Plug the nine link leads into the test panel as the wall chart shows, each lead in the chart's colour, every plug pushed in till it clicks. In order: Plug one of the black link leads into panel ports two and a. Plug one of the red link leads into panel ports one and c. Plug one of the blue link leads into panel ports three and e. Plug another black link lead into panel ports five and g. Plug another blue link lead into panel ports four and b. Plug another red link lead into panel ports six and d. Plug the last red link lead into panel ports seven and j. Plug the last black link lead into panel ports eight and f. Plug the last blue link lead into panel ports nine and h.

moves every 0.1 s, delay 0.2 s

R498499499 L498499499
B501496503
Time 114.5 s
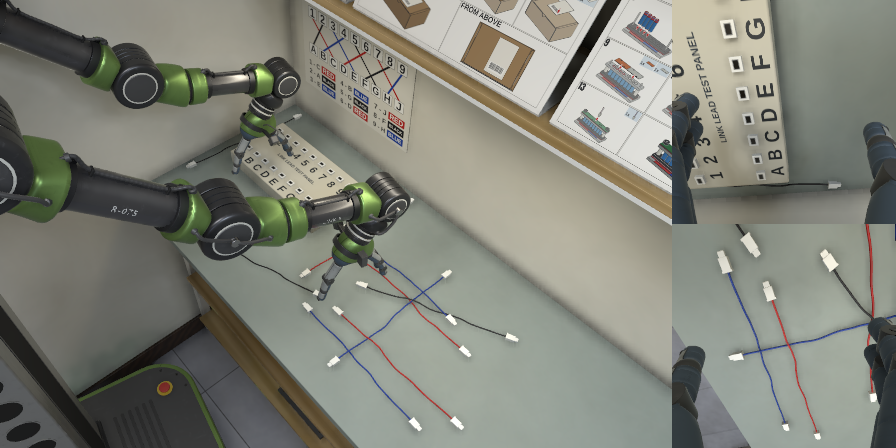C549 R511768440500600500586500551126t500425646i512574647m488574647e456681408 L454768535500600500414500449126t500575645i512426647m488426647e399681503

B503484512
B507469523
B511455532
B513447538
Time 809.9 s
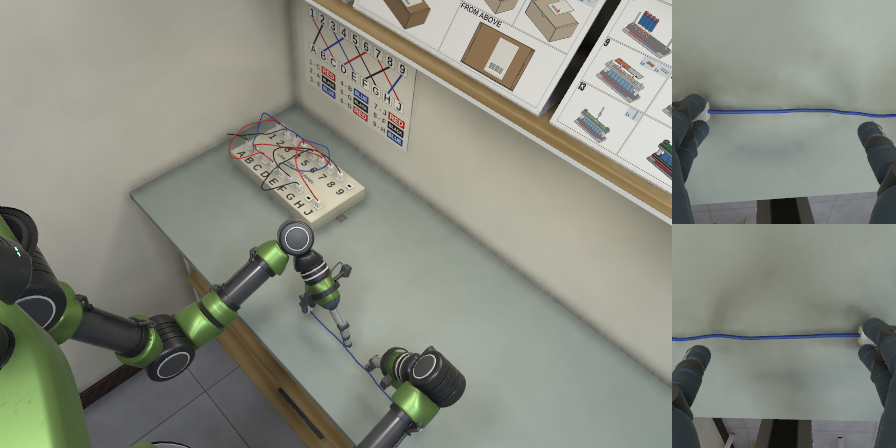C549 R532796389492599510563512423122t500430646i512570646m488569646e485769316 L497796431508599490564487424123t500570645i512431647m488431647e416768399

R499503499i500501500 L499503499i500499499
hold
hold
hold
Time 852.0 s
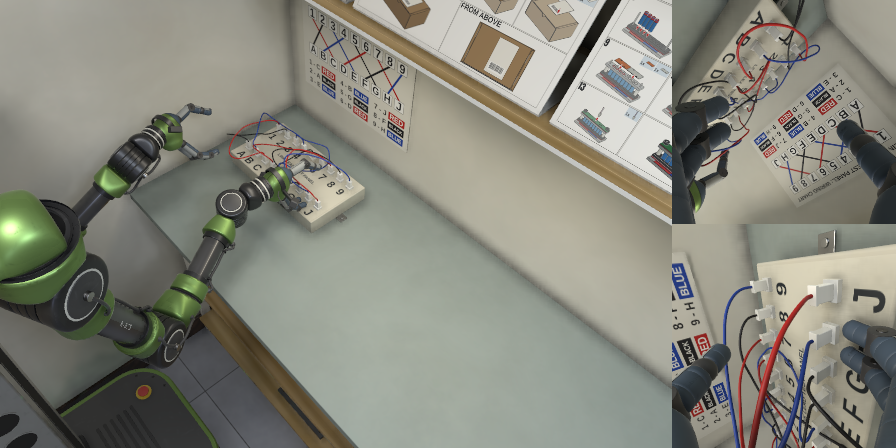C549 R483779523562557554457582462089t500448646i512554646m488554646e410771406 L421755545569547554488433573087t500552645i512449647m488449646e320776457

R498477497i500506500m500508499
R499473498i500494501m500499500
R499479499i500486502m500487503
R499488499i500486502m500484503
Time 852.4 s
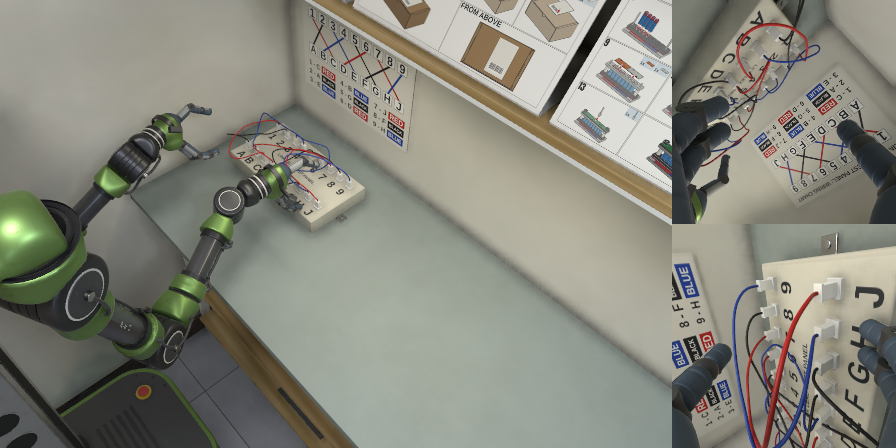C549 R483775522562558554457582462102t500448646i512567645m488568644e409772406 L421755545569547554488433573087t500552645i512449647m488449646e320776457

Rm500487502
hold
Ri500498500
hold
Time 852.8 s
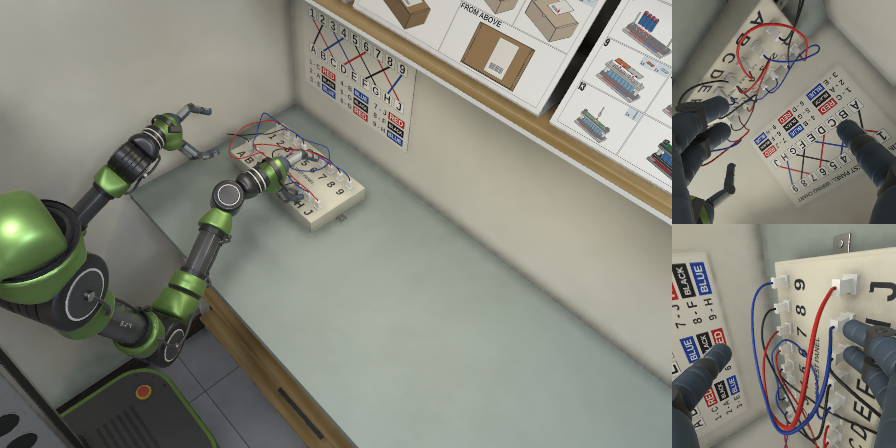C549 R482770522562557554457582462089t500448646i512553647m488554647e410771406 L420755545569547554488433573087t500552645i512449647m488449646e320776456

R496497495t500490500i500509500m500509500
R489493487501500499500t500482500i500518500m500517500
R479487476
R472480465501500499500i500510499
R468473457
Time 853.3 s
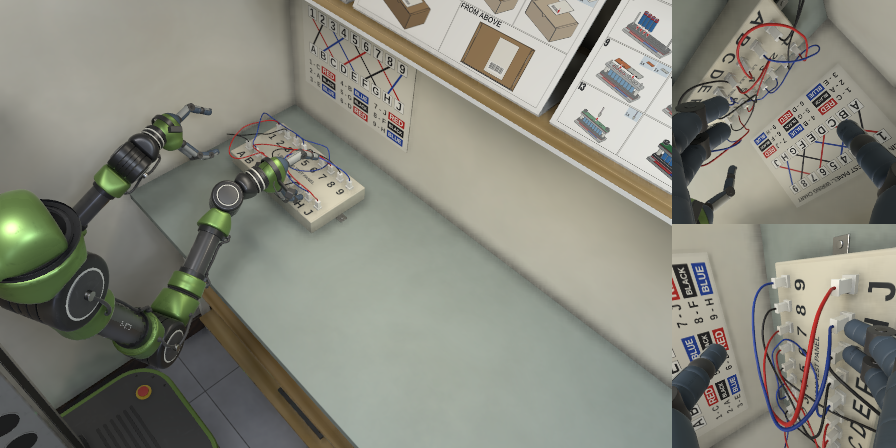C549 R481769520562557554457582462102t500440646i512559647m488559647e409772405 L421755545569547554488433573087t500552645i512449647m488449646e320776456

R469469452499501500500
R472471453
R477475460
R483482471
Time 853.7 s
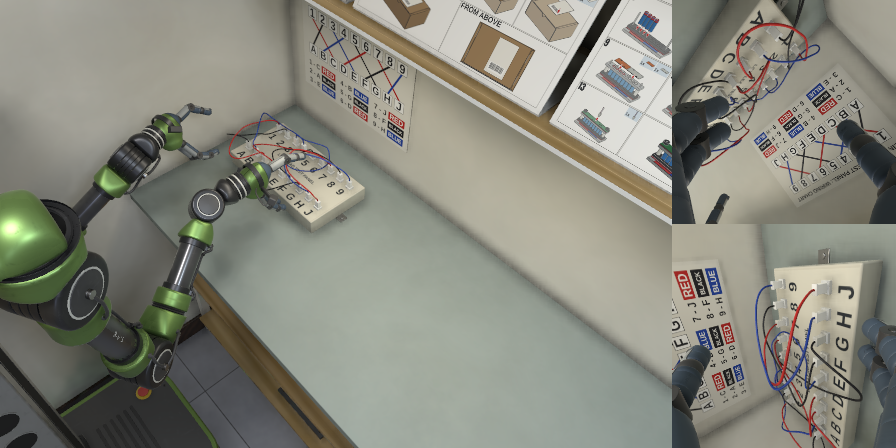C549 R472762508563556554458583463122t500430646i512569647m488568647e404775395 L420755545569547554488433573087t500552645i512449647m488449646e320776456

R490489483500500500500
hold
hold
hold
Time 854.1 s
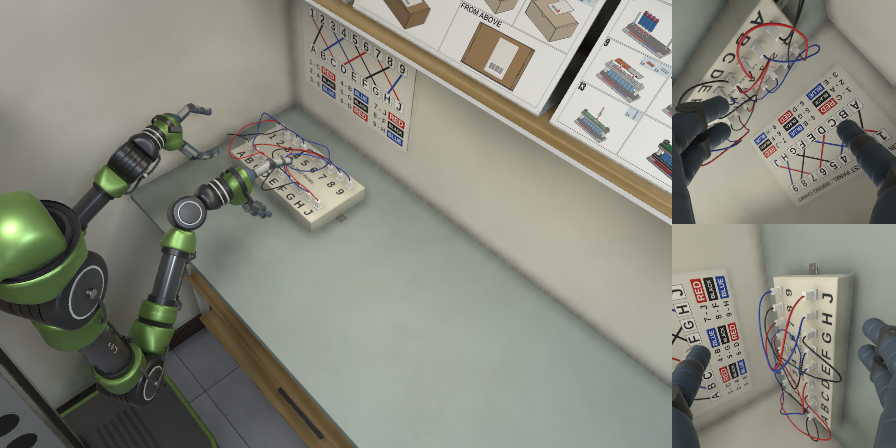C549 R466755497563557553457582462122t500430646i512569646m488569647e401776387 L421755545569547554488433573087t500552645i512449647m488449646e320776457

R500500499
hold
hold
hold
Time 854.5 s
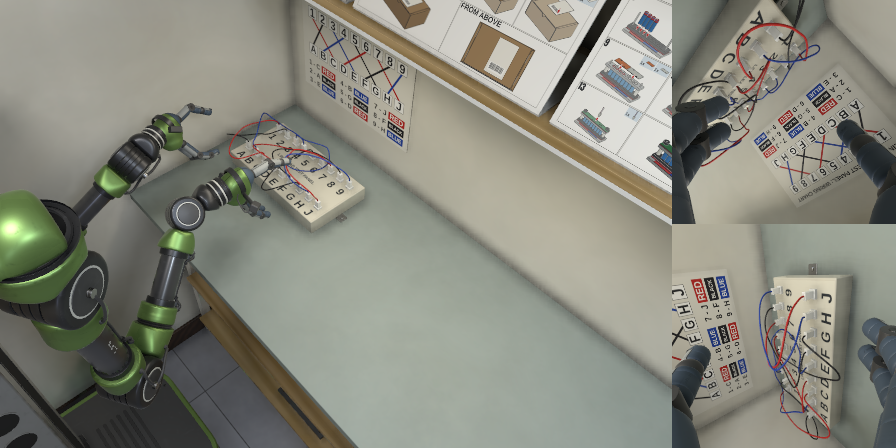C549 R466755497563557553457582462122t500430646i512569646m488569647e401776387 L421755545569547554488433573087t500552645i512449647m488449646e320776457

hold
hold
hold
hold
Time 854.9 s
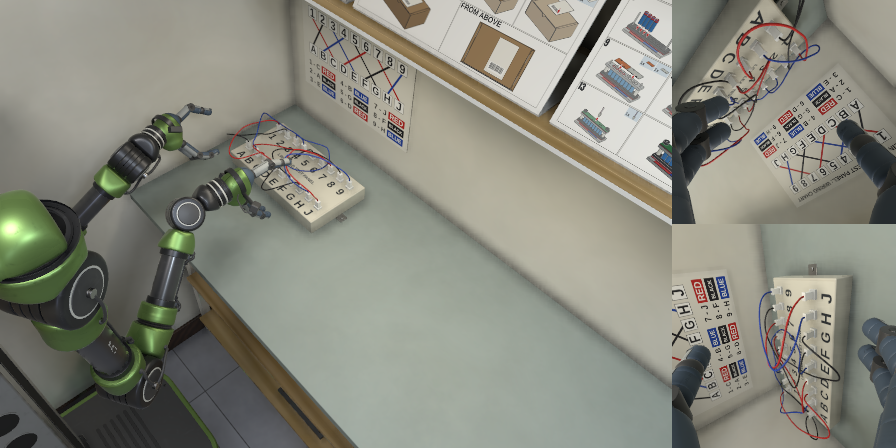C549 R466755497563557553457582462122t500430646i512569646m488569647e401776386 L421755545569547554488433573087t500552645i512449647m488449646e320776457

done
